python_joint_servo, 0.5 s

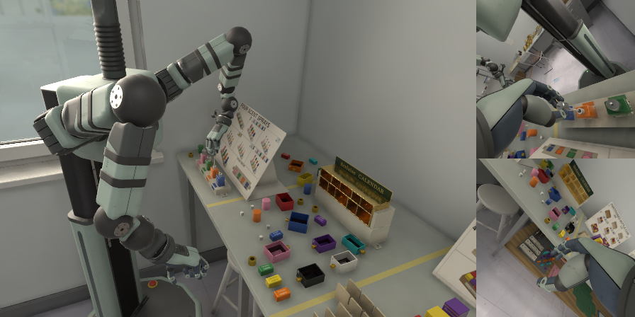R joints 119 9 -30 127 -57 18 -76, 383 -239 100, 0 -1 -100, 74 68 -1, 48, tips 13 9 105, 20 69 105, 6 70 105, -8 33 55. L joints 128 24 -58 132 -51 -33 -155, 198 342 140, 6 -2 -100, 25 97 0, 12, tips 13 -27 104, 20 -52 105, 5 -51 104, -8 -36 47. Torso joints 813. Base. Camera 678 -715 708, -30 84 -46, 94 35 2
right.servo_j([2.079, 0.165, -0.527, 2.225, -1.003, 0.310, -1.325])
right.gripper.move(0.048)
right.move_thumb(0.013, 0.009, 0.105)
right.move_index(0.020, 0.069, 0.105)
right.move_middle(0.006, 0.070, 0.105)
right.move_ring(-0.008, 0.033, 0.055)
left.servo_j([2.232, 0.417, -1.015, 2.297, -0.883, -0.582, -2.706])
left.gripper.move(0.012)
left.move_thumb(0.013, -0.027, 0.104)
left.move_index(0.020, -0.052, 0.105)
left.move_middle(0.005, -0.051, 0.104)
left.move_ring(-0.008, -0.036, 0.047)
torso.move(0.813)
base.move(0.000, 0.000, 0.000)

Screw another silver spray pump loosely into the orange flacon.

right.servo_j([2.081, 0.165, -0.528, 2.227, -1.003, 0.310, -1.326])
right.move_index(0.020, 0.068, 0.105)
right.move_ring(-0.008, 0.034, 0.055)
left.servo_j([2.095, 0.499, -0.898, 2.220, -0.879, -0.483, -2.706])
left.gripper.move(0.000)
left.move_thumb(0.015, -0.037, 0.101)
left.move_index(0.018, -0.044, 0.102)
left.move_middle(0.006, -0.048, 0.103)
base.move(0.000, 0.000, -0.001)
